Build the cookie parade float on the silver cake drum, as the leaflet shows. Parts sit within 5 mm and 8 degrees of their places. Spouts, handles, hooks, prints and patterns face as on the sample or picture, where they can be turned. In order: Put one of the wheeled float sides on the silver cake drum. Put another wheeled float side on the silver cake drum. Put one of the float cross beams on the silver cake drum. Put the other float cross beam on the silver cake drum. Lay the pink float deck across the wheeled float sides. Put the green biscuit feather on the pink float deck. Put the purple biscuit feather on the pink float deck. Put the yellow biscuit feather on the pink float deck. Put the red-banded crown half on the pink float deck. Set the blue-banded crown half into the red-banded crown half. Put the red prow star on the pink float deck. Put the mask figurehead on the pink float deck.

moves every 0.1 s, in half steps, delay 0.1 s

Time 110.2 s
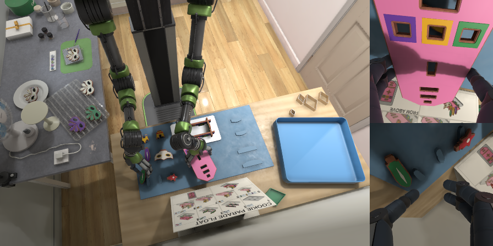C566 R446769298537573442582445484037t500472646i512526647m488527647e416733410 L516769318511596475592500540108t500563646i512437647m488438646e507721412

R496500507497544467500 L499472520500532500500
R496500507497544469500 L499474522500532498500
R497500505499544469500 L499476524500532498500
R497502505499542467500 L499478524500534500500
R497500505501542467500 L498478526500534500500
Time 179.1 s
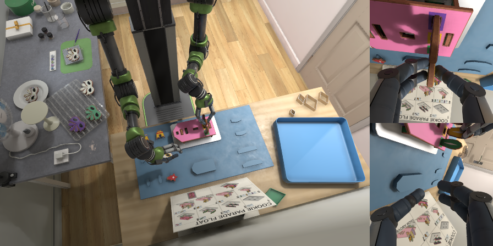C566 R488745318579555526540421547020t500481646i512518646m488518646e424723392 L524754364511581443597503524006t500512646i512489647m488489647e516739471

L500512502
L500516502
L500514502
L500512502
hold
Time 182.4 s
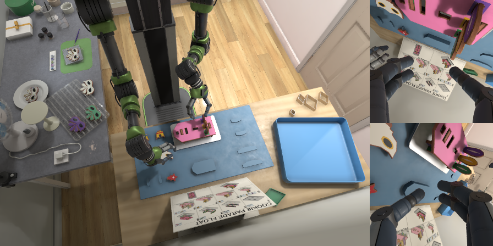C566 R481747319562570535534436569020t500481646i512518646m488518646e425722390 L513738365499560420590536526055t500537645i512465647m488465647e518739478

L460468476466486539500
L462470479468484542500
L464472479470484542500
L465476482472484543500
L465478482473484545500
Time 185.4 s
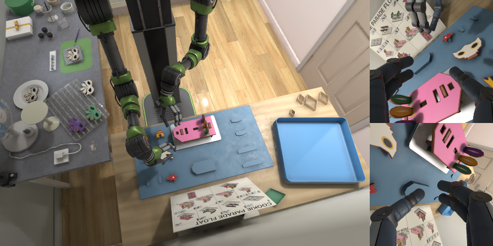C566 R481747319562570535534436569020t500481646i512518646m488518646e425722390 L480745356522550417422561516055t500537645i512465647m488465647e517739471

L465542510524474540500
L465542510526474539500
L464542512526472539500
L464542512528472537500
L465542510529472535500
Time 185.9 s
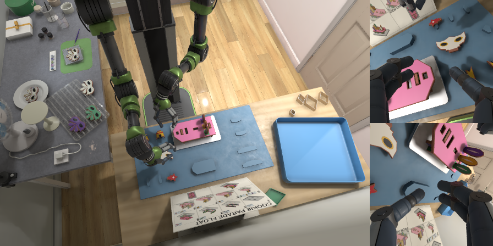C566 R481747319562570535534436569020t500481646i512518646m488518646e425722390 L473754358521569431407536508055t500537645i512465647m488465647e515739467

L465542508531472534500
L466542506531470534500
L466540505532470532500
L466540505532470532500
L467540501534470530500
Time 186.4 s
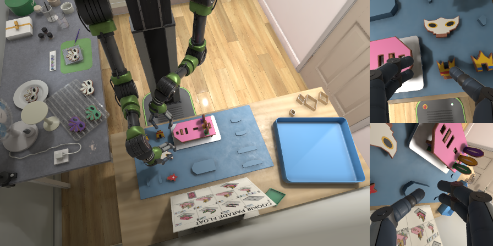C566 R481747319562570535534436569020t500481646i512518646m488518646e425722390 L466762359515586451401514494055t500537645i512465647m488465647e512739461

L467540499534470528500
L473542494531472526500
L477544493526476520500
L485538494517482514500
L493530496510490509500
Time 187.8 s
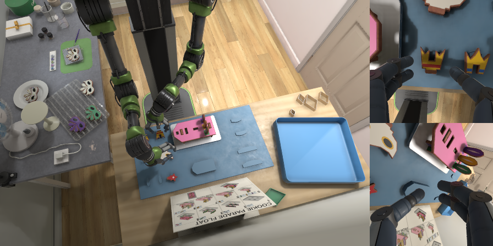C566 R481747319562570535534436569020t500481646i512518646m488518646e425722391 L460773358506596473403500476055t500537645i512465647m488465647e509738454

L502506500
L502514499
L504532493
L505544489
L503548488
L502544490
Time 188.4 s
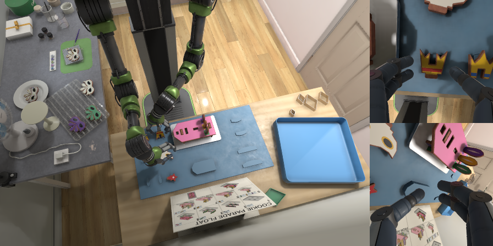C566 R481747319562570535534436569020t500481646i512518646m488518646e425722391 L461779357507596474403500476055t500537645i512465647m488465647e509738454

L501532494
L501522496
L502512499
hold
hold
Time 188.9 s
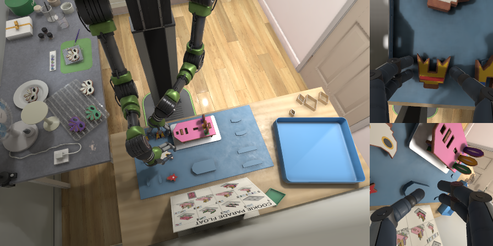C566 R481747319562570535534436569020t500481646i512518646m488518646e425722391 L461784356506596474403500476055t500537645i512465647m488465647e509738454

hold
Lt500495500i500506499m500505500
hold
Lt500495500i500505500m500505500
Lt500495500i500505500m500505500
Lt500495500i500504500m500505500
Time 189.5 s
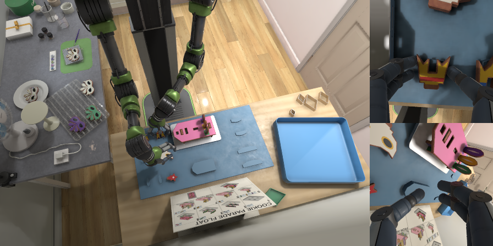C566 R481747319562570535534436569020t500481646i512518646m488518646e425722390 L462784356507596474403500476046t500531645i512470647m488467647e509738454

Lt500500501i500501500m500505500
Lt500501500m500505500
Lm500505500
Lm500505500
Lm500506500
hold
L498502501
Lm500506500
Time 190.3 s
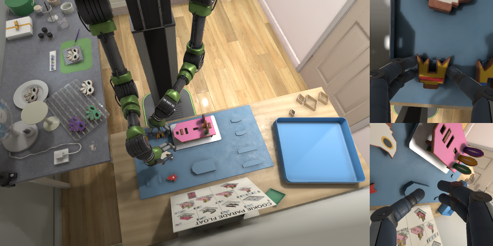C566 R481747319562570535534436569020t500481646i512518646m488518646e425722390 L462784355507596474403500476045t500532646i512471647m488469647e509738453

hold
hold
Lm500507499
hold
hold
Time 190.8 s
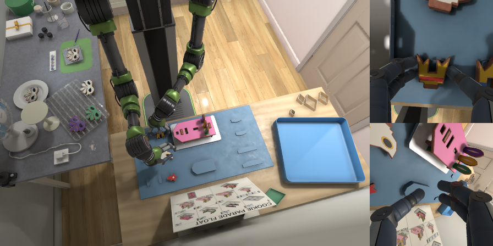C566 R481747319562570535534436569020t500481646i512518646m488518646e425722390 L461784355507596474403500476044t500532646i512471647m488470647e509738453

hold
hold
Lm500506500
hold
hold
Lm500507499
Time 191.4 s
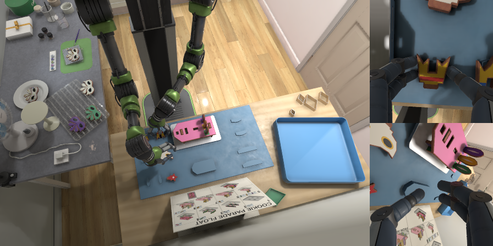C566 R481747319562570535534436569020t500481646i512518646m488518646e425722390 L461784355507596474403500476044t500532646i512471647m488472647e509738453

hold
hold
Lm500506500
hold
hold
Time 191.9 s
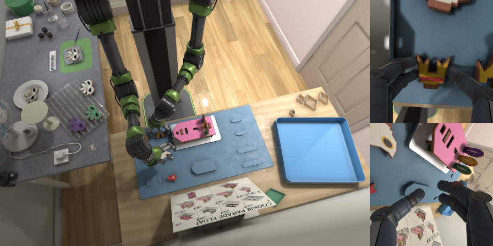C566 R481747319562570535534436569020t500481646i512518646m488518646e425722390 L461784355507596474403500476043t500532646i512471647m488474647e509738453

Lm500507499
Lm500508499
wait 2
Lt500497499i500502499m500504498
Lt500495499i500504499m500505498
hold
L499500504
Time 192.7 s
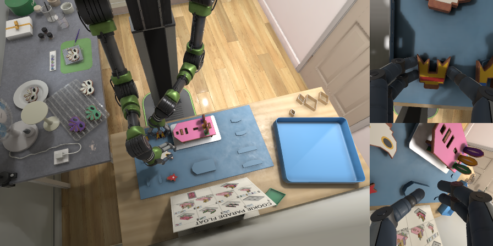C566 R481747319562570535534436569020t500481646i512518646m488518646e425722390 L461784355507596474403500476041t500531645i512472646m488475647e509738453

L499496504
L500488502m500506499
L500476502498502500500
L504460499494506499500
L509442498486516499500
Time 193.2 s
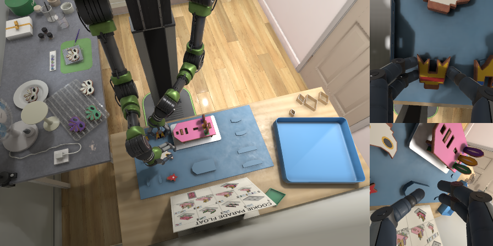C566 R481747319562570535534436569020t500481646i512518646m488518646e425722391 L461781355507596473403500477040t500531645i512472646m488476647e509738454

L515432495478524499500
L520430494470532497500
L525432491466536496500
L529436488464538496500
L532440485464540496500
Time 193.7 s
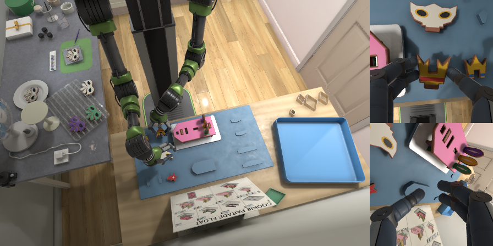C566 R481747319562570535534436569020t500481646i512518646m488518646e425722391 L465768353501589455400499497040t500531645i512472646m488476647e512739458

L537444482464540498500
L539450480466538496500
L542454477466538498500
L547460476466538496500
L549464474466538496500
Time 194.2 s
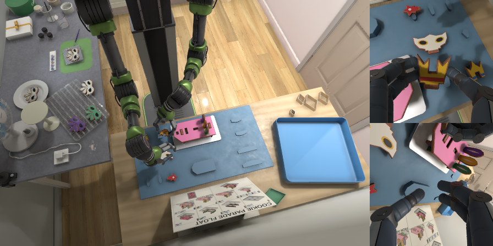C566 R481747319562570535534436569020t500481646i512518646m488518646e425722390 L472758348488577437403503523040t500531645i512472646m488476647e514739461

L551468473466538496500
L554474471466536496500m500504499
L557480468466536496500
L557484468466536496500
R504496507 L557488468466536496500
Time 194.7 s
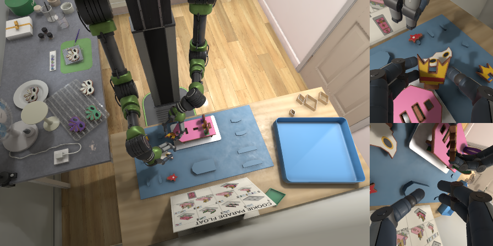C566 R481747319562570535534436569020t500481646i512518646m488518646e425722390 L482753342472561426411513544040t500531645i512472646m488476647e515739459

R512492519500496500500 L557494468466536496500
R523490532504492501500 L554500469470534497500
R537494545510488502500 L552506471474528498500
R539500546514488503500 L545510473480522499500
R533506536 L537512480486514499500
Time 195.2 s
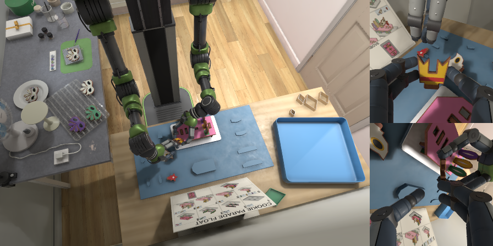C566 R485747325560569540531434568020t500481646i512518646m488518646e427722391 L492753336457547423423524558040t500531645i512472646m488476647e517738453

R519508523 L526510485
hold
R503502507 L505502497
hold
hold
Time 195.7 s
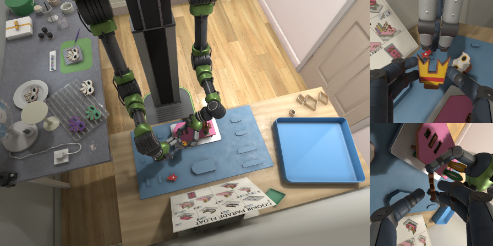C566 R488748328559569543530432567020t500481646i512518646m488518646e429722392 L496755334454545423425526560040t500531645i512472646m488476647e518738450

hold
R505504505502500500500
R510510510
R519520517501498502500
R524530522
R527534525
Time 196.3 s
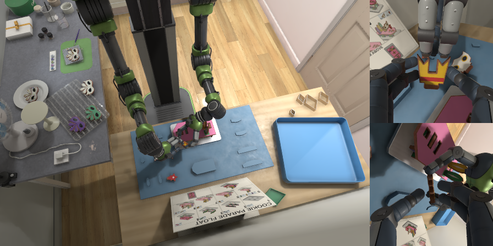C566 R490750329558569544530432567020t500481646i512518646m488518646e430723393 L496755333454545423425526560040t500531645i512472646m488476647e518738450

R527532525
R522526519
R515518514
hold
R504504507
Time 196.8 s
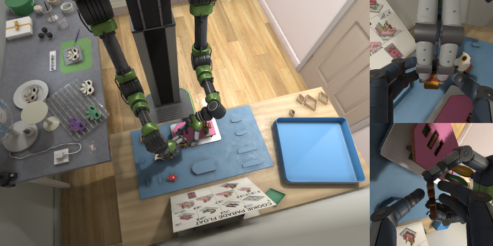C566 R495755332557569544530432567020t500481646i512518646m488518646e431724395 L496755333454545423425526560040t500531645i512472646m488476647e518738450

R501500504
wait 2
Rt500504500i500497501m500497501
Rt500505500i500496501m500496501
Rt500505500i500496500m500495500
Rt500505500i500494500m500494500
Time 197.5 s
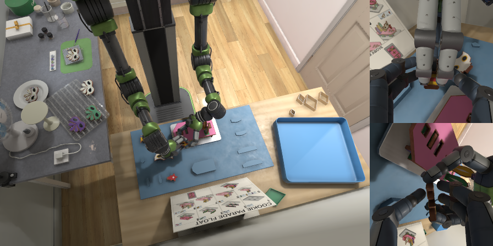C566 R495756333557569544530432567014t500485646i512515647m488516647e431724396 L496755333454545423425526560040t500531645i512472646m488476647e518738450

Rt500505500i500494500m500494500
Rt500501500i500495500m500494500
Rt500502499i500499499m500498499
Rt500505498i500497498m500496498
Rt500507497i500496498
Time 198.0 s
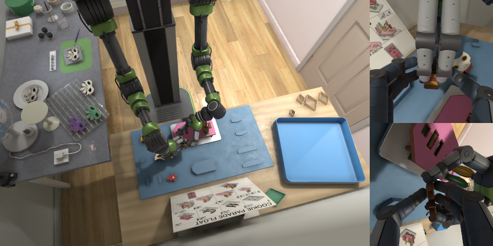C566 R495756333557569544530432567007t500487646i512511647m488511647e431724396 L496755333454545423425526560040t500531645i512472646m488476647e518738450

hold
Rm500496498
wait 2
Lt500498500i500502500m500502500
L499498504t500499500i500501500m500501500
L501498504t500501500i500498500m500498500
